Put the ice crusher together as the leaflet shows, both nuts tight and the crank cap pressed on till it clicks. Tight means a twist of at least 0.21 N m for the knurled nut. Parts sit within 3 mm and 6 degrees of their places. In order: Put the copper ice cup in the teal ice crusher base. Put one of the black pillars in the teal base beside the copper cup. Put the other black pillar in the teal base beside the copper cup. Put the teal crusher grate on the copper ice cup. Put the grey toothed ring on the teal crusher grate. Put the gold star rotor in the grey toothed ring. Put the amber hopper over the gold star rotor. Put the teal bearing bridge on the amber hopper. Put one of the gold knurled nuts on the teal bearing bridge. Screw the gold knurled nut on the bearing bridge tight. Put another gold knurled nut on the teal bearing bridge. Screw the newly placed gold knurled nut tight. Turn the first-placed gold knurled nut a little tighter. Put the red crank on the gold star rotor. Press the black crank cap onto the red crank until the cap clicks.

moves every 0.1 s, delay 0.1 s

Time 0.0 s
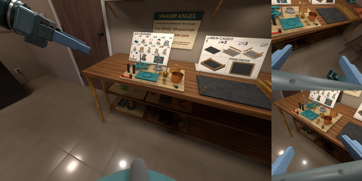C538 R578519294476550583590478539110e626539200 L460520331575556536548492413110e381549286

hold
R500498500 L500498500
R500493500e500493500 L500493500e500493500
R500487500e500486499 L500487500e500486500
R500481500e499480498 L500481500e499480499
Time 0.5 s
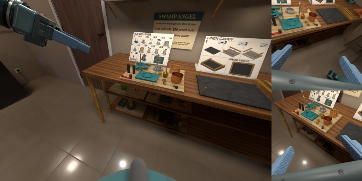C538 R578518294476550583590478539110e626540201 L460519331575556536548491413110e381550286

R500476500e502479504 L500476500e501478502
R500475500e503479506 L500475500e502478503
R500476500e501478503 L500476500e501478501
R500478500e500478500 L500479500e500478500
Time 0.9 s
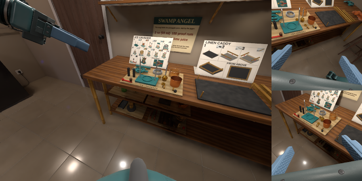C538 R578517294476550583590478539110e626539202 L460518331575556536548492413110e382550286

R500480500e500480499 L500481500e500480499
R500479500e500479500 L500479500e500479500
R500480500e500479499 L500479500e500479500
R500478500e500478499 L500478500e500478500
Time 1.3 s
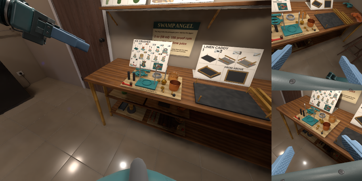C538 R578517293476550583590478539110e626539202 L460518331575556536548492413110e382550286

R500477500e500477500 L500478500e500477500
R500478500e500477500 L500477500e500477500
R500478500e500477500 L500477500e500477500
R500478500e499477499 L500478500e500478500
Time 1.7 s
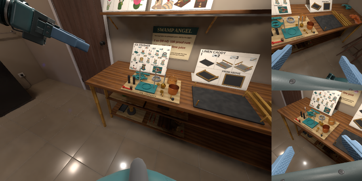C538 R578517294476550583590478539110e626540202 L460518331575556536548492413110e382550286

R500480500e500479499 L500481500e500480499
R500484500e498481496 L500484500e499481498
R500489500e498486494 L500489500e498487497
hold
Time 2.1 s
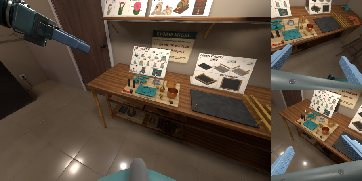C538 R578518294476550583590478539110e626540201 L460520331575556536548492413110e382550286

hold
hold
hold
hold
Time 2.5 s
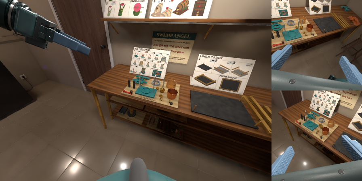C538 R578519293476550583590478539110e625539200 L460520331575556536548492413110e381550286

hold
B505502497
B514504493
B524507488
B534509483
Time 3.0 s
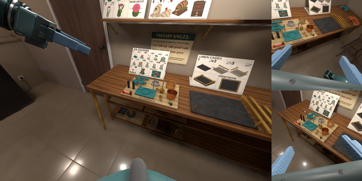C537 R578519293476550583590478539110e626539200 L460520331575555536548492413110e381550285

B542512478
B549514474
B555515471
B560516469
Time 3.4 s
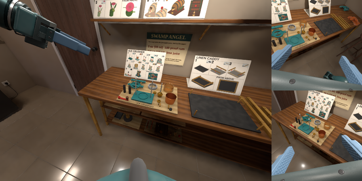C537 R578519293476550583590478539110e627539199 L460520331575556536548492413110e382550282

B564517467
B568518465
B569518464
B568519465
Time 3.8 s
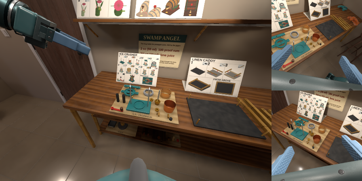C538 R578519293476550583590478539110e627539198 L460520331575556536548492413110e382550281

B566518466
B563517467
B559516469
B553515472
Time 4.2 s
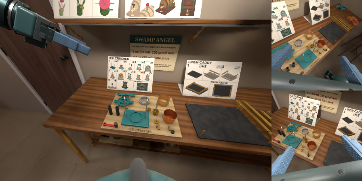C538 R578519293476550583590478539110e627539199 L460520331575556536548492413110e382550281

B546513476
B538510480
B529508485
B520506489
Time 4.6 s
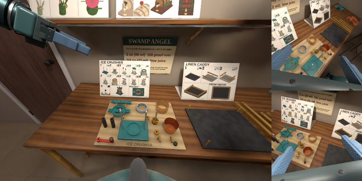C538 R578519293476551583589478539110e626539199 L460520331575556536548491413110e382550283

B511504494
hold
hold
hold
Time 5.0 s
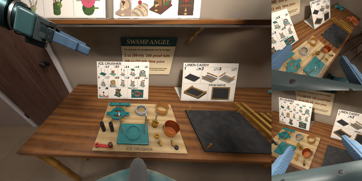C538 R578519293476550583589478539110e626539200 L460520331575556536548491413110e382550286

hold
hold
R502507511498501500500 L497512505499499503494
R505515522496503500497 L494525510499499506484
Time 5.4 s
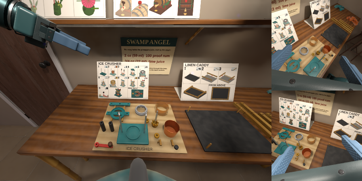C538 R579519294476550583590478539110e626539200 L460520331575556536548492413109e381550286

R506525534495504500500 L491540515498498509500
R506531539494505500500 L487548515497498511488
R504537538494505500500 L484552513496498513500
R502541537494504500497 L482553511496499513489
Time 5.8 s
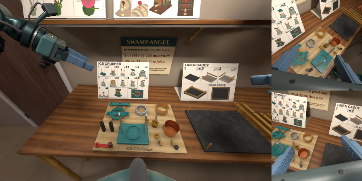C538 R581530308481557580592482535107e628535208 L455538337565567535551496414084e380554283

R500544533494503499500 L482553507496500512500
R498547531494503499500 L480553504495500512489
R494549526495502499500 L478553500495500512500
R492550522496501500497 L477552497495501512489
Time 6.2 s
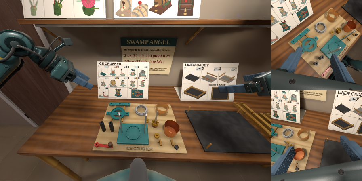C538 R580549322485564575593484533104e631535220 L447560340552580531552499415064e377558277

R489551518496500500500 L476551493495502512500
R487552514495499500500 L476550491494502511491
R484553510495498500500 L475548488494502510500
R482552505496498501497 L476545487494502510496
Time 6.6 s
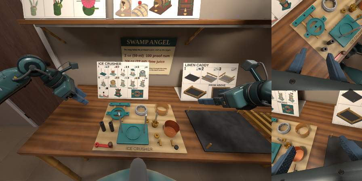C538 R575571329484569570593486535101e633539231 L437582337539589523550501413046e373560270

R480551500496498502500 L481534488495502508500
R478551496496497502500 L487523490496502505500
R476550493496496502500 L493511494
R474548489496495503497 L498504498
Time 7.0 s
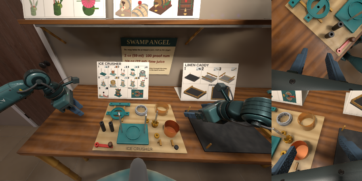C538 R566593329479572566592491539098e632546240 L430595332530594516547500412042e371561264

R473545485497495504500
R474541483497496504500e496517510
R478531484497497504500e497512508
R484520488498497503500
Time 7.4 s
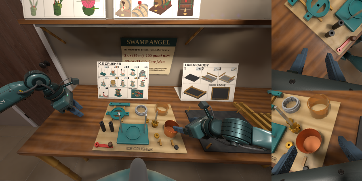C538 R555611323471574561589498545095e631555245 L429596332530594516547500412042e370561264

R492510493
R498503498
R500501500
hold
R499501501
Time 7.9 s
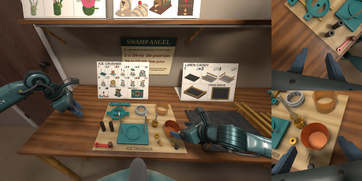C538 R552615320468574559588500547095e630557246 L430595332530594516547500412042e370561264

R495506505
R491512510500500501500
R491516512
R493515512
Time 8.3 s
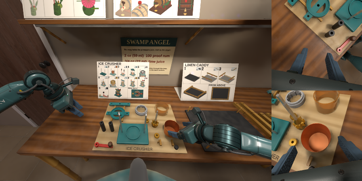C538 R550618322468574559588500547095e629560249 L430595332530594516547500412042e371561264

R494514511
R495512510
R497507506
hold
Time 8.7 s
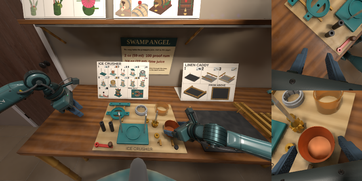C538 R547624327468574559588501547095e626566253 L430595332530594516547500412042e371561264

hold
R500500500500500500460
R500500500500500500460
R500500500500500500460
R500500500500500500460
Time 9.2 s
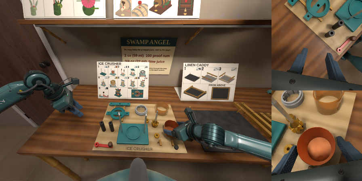C538 R547624328468574559588501547084e626567254 L430595332530594516547500412042e370561264

R500500500500500500490
R500500500500500500490
R500500500500500500490
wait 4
R500487500
R500473500
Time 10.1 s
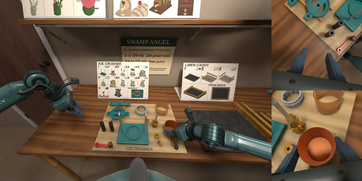C538 R547624327468574559588501547079e626567253 L430595332530594516547500412042e370561264

R500457500
R499448500
R499444499
R499444500
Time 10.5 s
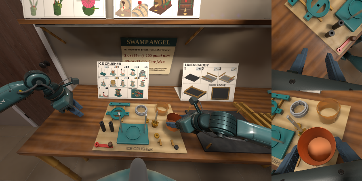C538 R547605327468574559588501547079e628561253 L430595332530594516547500412042e370561264

R494445500500501501500e499486511
R487447500500503501500e495489522
R475454499500507500500e484499542
R465464498500510499500
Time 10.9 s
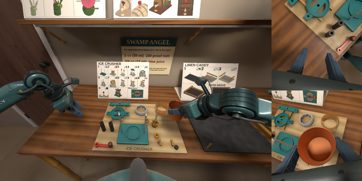C538 R543583327469574560590501544079e627555258 L430595332530594516547500412042e370561264

R455474498500512499500
R450483498500514500500
R448489498500515500500e431496567
R448490497500515500500e431479556
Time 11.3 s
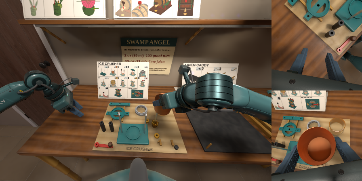C538 R524573326481574564596501527079e609557286 L430596332530594516547500412042e370561264

R450491496500514500500e434462543
R452493496500513500500e438455532
R455501497500512500500e444459521
R460510497500511501500e449465512
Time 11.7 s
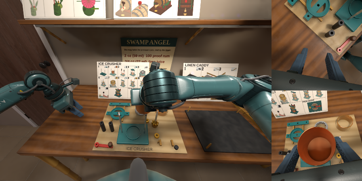C538 R503570325496574567600500507079e581544306 L430596332530594516547500412042e371561264

R473526497500508501500e465473505
R487537498e482484501
R496536500499501501500e491496500
R500527500e498506501
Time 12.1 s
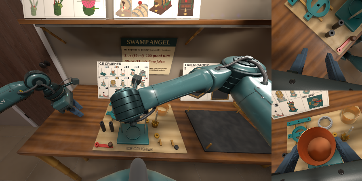C538 R493582324502574568600501497079e565533309 L430596332530594516547500412042e371561264

R500515499
hold
hold
hold
R501505500
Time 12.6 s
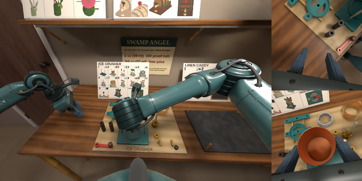C538 R493587324501574567600501497079e565535310 L430596332530594516547500412042e370561264

R501512501501500499500
R500521501
R499529500
R500535500
